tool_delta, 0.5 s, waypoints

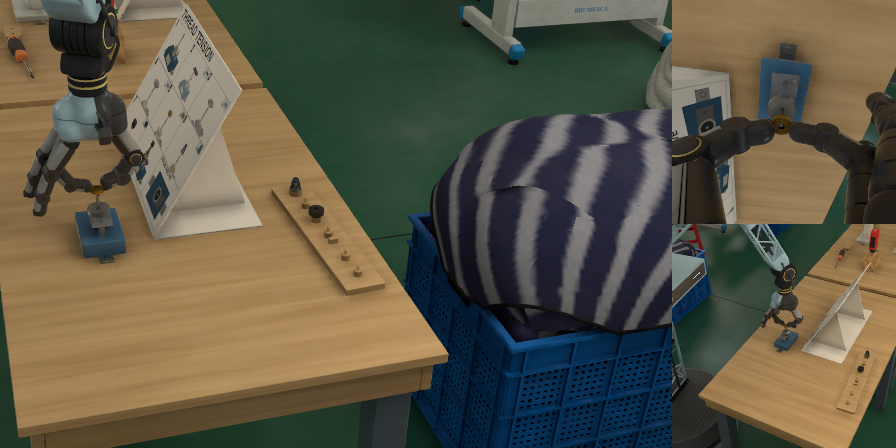R -348 852 1505, 0 100 1, -92 0 -39, 13, tips 0 -22 158, 30 94 176, 0 15 160, -30 99 175. Camera 952, 3 51 86, 100 -6 0

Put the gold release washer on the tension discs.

R500500521500500500487t500506497i500500500m500492496r500500500
